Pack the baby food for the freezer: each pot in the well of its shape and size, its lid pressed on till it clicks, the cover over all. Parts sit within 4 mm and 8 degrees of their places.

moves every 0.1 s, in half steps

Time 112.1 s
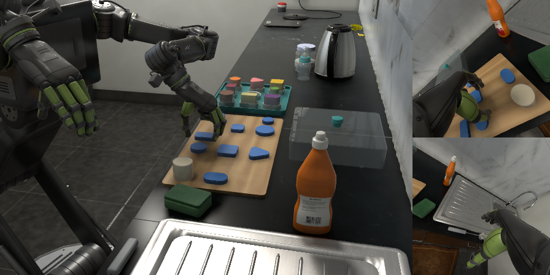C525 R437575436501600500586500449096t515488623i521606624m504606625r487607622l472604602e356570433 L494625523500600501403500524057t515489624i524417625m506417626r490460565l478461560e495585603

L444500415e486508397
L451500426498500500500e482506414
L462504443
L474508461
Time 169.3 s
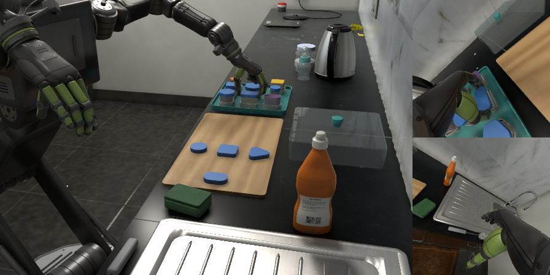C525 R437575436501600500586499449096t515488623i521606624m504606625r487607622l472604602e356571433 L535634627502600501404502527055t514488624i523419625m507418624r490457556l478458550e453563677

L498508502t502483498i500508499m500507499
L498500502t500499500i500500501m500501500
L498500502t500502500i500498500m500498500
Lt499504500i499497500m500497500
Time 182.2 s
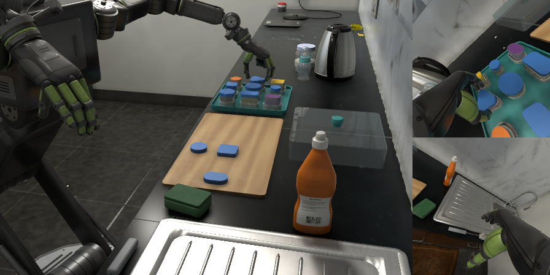C525 R438575437501600500586500449096t515488623i521606624m504606625r487607622l472604602e356571433 L545630665501600501404501530057t515489624i523418625m506417626r490460562l478460556e450563679

L487442463l501501504
L478460428t500502500i500498500m500498500
L475480405r500499502
L474492399i500498500l500500501
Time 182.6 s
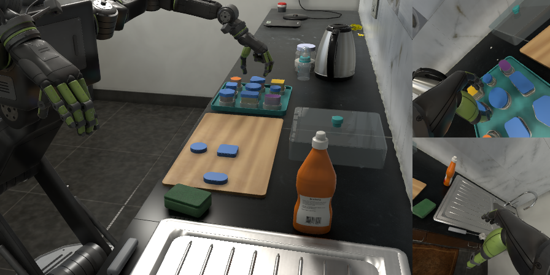C525 R438575436501600500586500449096t515488623i521606624m504606625r487607622l472604602e356571433 L541623650501600501404501529059t515490624i524416625m506416626r490460565l479461559e447561680

L473498397500498500500e510504497
L471498395e517512494
L471498395
L471500397498498502500
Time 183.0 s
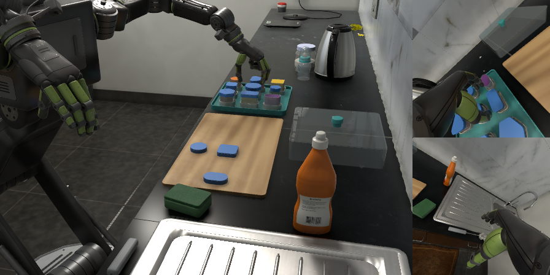C525 R438575436501600500586500449096t515488623i521606624m504606625r487607622l472604602e356571433 L535623627502600501404501529060t515491624i524416625m506415626r490460566l478461560e450562679

L471498397
L471498395
L471498397500498500500
L473498397
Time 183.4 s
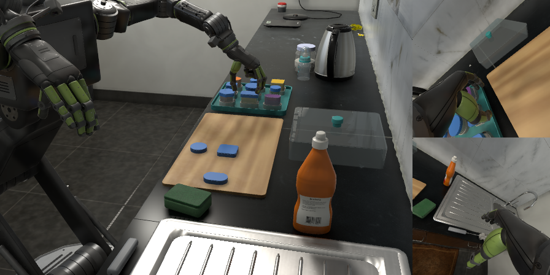C525 R438575436501600500586500449096t515488623i521606624m504606625r487607622l472604602e356571433 L530623605501600501404501527060t515491624i524416625m506415626r490460566l478461560e459566674

L473498397
L471500397
L471498397500498500500e565526443
L471498397e567524430
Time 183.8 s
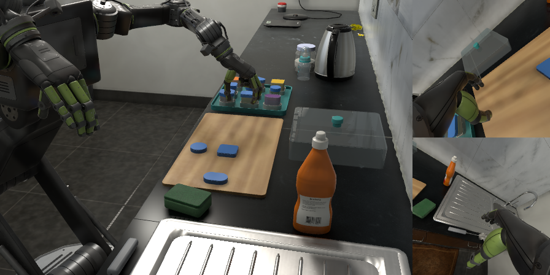C525 R438575436501600500586500449096t515488623i521606624m504606625r487607622l472604602e356571433 L524623583501600501403501526060t515491624i524416625m506415626r490460566l478461560e472572663

L471498397
L472500399500500502500
L472500399500498502500
L472506399500498500500
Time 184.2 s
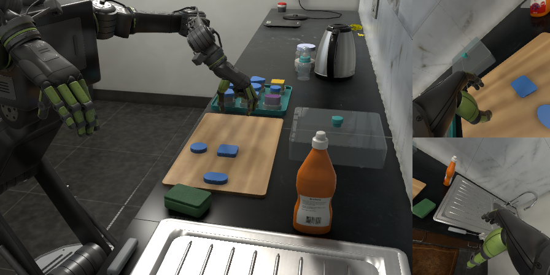C525 R438575436501600500586500449096t515488623i521606624m504606625r487607622l472604602e356571433 L519623560500600501403500525060t515491624i524416625m506415626r490460566l478461560e485578646

L472522403e541522403
L473536409
L477538424500498500500
L482538442
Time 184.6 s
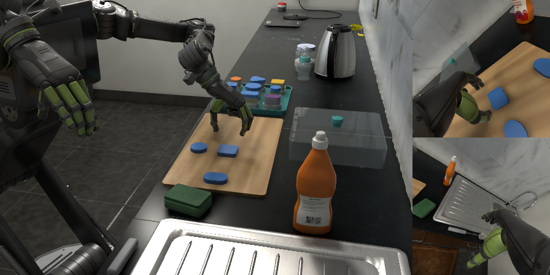C525 R438575436501600500586500449096t515488623i521606624m504606625r487607622l472604602e356571433 L514631542500600502403500524060t515491624i524416625m506415626r490460566l478461560e492583626

L489532463
L493524479
L497512492
L498504498
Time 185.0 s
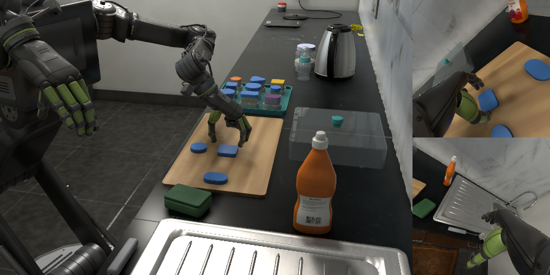C525 R437575436501600500586500449096t515488623i521606624m504606625r487607622l472604602e356571433 L513636538500600501403500524060t515491624i524416625m506415626r490460566l478461560e493587620

hold
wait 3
L501498504
L501498506
hold
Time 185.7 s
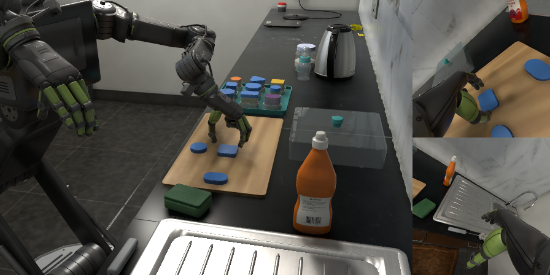C525 R437575436501600500586500449096t515488623i521606624m504606625r487607622l472604602e356571433 L513636538500600501403500524060t515491624i524416625m506415626r490460566l478461560e493587620

hold
hold
L499506504498500500500
L499516504
L499524504
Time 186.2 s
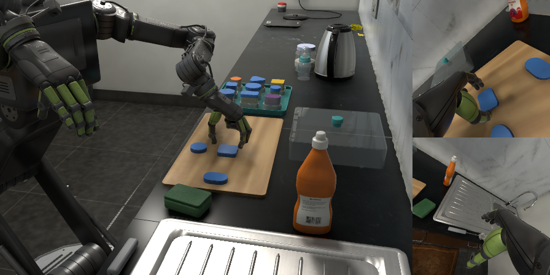C525 R437575436501600500586500449096t515488623i521606624m504606625r487607622l472604602e356571433 L513637538500600501403500524060t515491624i524416625m506415626r490460566l478461560e492588621

L500524502
L500520502
L498514502
L498508502
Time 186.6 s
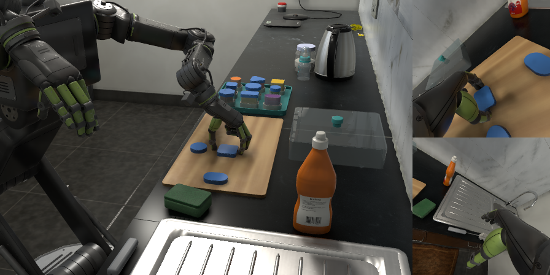C525 R438575436501600500586500449096t515488623i521606624m504606625r487607622l472604602e356571433 L513642538500600501403500524060t515491624i524416625m506415625r490460566l478461560e492590621

hold
hold
Lt500493500i500506500m500506500
Lt501496500i500501500m500501500
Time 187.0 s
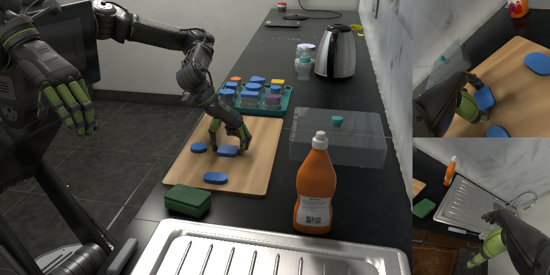C525 R437575436501600500586500449096t515488623i521606624m504606625r487607622l472604602e356571433 L513642538501600500403500524055t515487624i524419625m506417625r490460566l478461560e492590621

Lt501487499i500506500m500506499r500500499l501500498
Lt502476496i499511499m500512498r500500497
L498496502t502469493i499517498m500516497l501500497
L499474504t502472493r500500497
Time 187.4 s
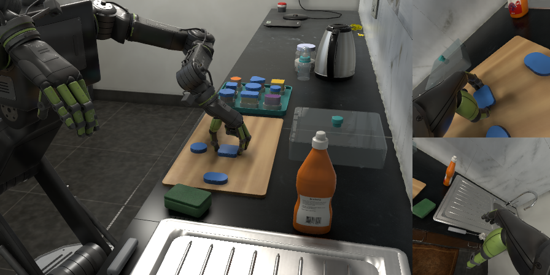C525 R438575436501600501586500449096t515488623i521606624m504606625r487607622l472604602e356571433 L513642538500600501403500524048t515483624i524420625m506420625r490460563l479461557e492590621

L501446510t502470492i499518497m500517496r500500497l500500498
L513432533r500500497l500500498e504460530
L522432559r500500497l500500498
L531442580r500499497l501499498
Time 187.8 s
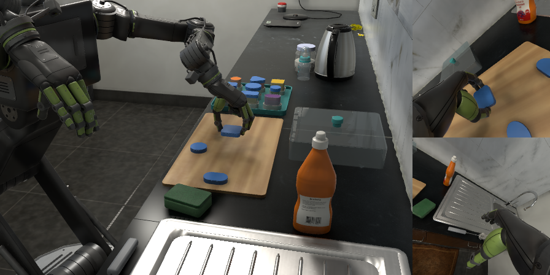C525 R437575436501600501586500449096t515488623i521606624m504606625r487607622l472604602e356571433 L516628547500600500403500524048t515483624i524421625m507420625r490460560l479461554e492583628

L536452588
L539468593m499515496r500499498l500499498
L540484597
L538494600
